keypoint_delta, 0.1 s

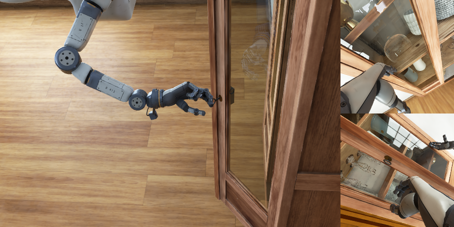R 13 1045 961, 77 8 -63, 63 -16 76, 27, tips 15 26 125, 23 68 125, 6 67 125, -10 40 66, -21 39 60. L 191 857 1419, 0 100 0, -99 0 11, 96, tips 15 12 123, 21 -106 124, 4 -106 125, -13 -107 122, -28 -104 102. Camera 1999, -7 74 67, 100 10 0

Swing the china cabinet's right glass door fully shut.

R484524529537481538520490551t500500500i500500500m500500500r500500500l500501500 L500500500
